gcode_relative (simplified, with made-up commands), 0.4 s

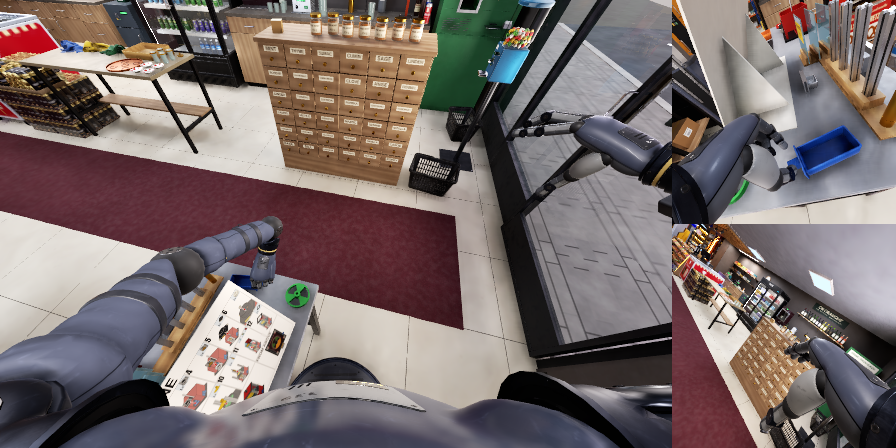R 460 -371 563, 52 24 -82, 74 35 57, 96, tips 15 -12 123, 21 106 124, 4 106 125, -13 107 122, -28 104 102. L 451 273 58, 2 26 -97, 100 -8 0, 15, tips 15 -25 124, 15 -68 125, 6 -43 74, -10 -40 66, -21 -39 59. Base. Head -1 53. Camera 125 -2 825, 60 -1 -80, -2 -100 0

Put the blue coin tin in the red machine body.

T2 G91 G1 X3.7 Y0.0 Z-12.3 A0.0 B0.0 C0.0 S15.4
